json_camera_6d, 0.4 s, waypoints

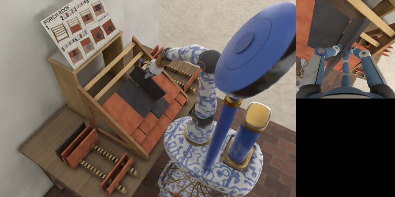R -2 -142 1520, -44 32 84, 53 -66 53, 4, tips 0 -16 146, 3 5 145, -6 5 144. Base. Camera 2173, -1 -63 -78
{"arm": {"position": [-0.002, -0.142, 1.520], "rotation": [-0.730, -0.674, -0.119, 0.527, -0.664, 0.530], "gripper": 0.004, "thumb": [0.000, -0.016, 0.146], "index": [0.003, 0.005, 0.145], "middle": [-0.006, 0.005, 0.144]}, "base": [0.000, 0.000, 0.000]}

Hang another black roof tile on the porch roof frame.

{"arm": {"position": [-0.010, -0.143, 1.542], "rotation": [-0.747, -0.653, -0.128, 0.476, -0.659, 0.583], "gripper": 0.032, "thumb": [0.000, 0.014, 0.126], "index": [-0.028, -0.015, 0.112], "middle": [0.024, -0.014, 0.115]}, "base": [0.000, 0.000, 0.000]}
